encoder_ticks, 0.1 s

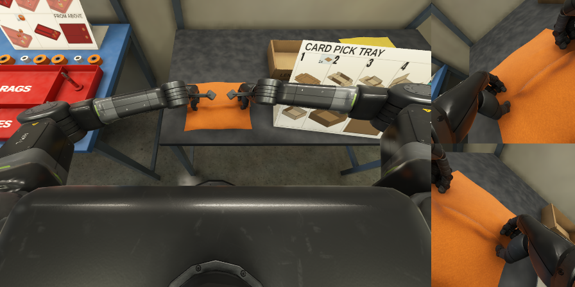R joints 69 40 -96 106 30 -60 80, 483 -114 14, 1 7 -100, 99 11 2, 31, tips 16 30 122, 21 73 124, 4 79 124, -13 78 121, -27 79 109. L joints 58 35 -82 106 25 -71 77, 476 85 14, 1 -7 -100, -100 3 -2, 28, tips 16 -31 122, 21 -71 125, 4 -78 124, -12 -76 122, -28 -78 110. Torso joints 326. Base. Head 0 66. Camera 60 0 573, 39 0 -92, 0 -100 0
2838,2507,955,3256,2393,1371,2953,31,16,30,122,21,73,124,4,79,124,-13,78,121,-27,79,109,2708,2447,1111,3259,2334,1241,2926,28,16,-31,122,21,-71,125,4,-78,124,-12,-76,122,-28,-78,110,326,0,0,2048,2049,2799

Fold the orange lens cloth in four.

2836,2507,954,3254,2395,1373,2953,33,16,25,123,21,73,125,4,76,125,-13,75,121,-27,76,109,2705,2446,1109,3256,2335,1242,2927,30,15,-26,123,21,-72,125,4,-75,124,-12,-73,122,-28,-75,110,326,0,0,2048,2049,2799
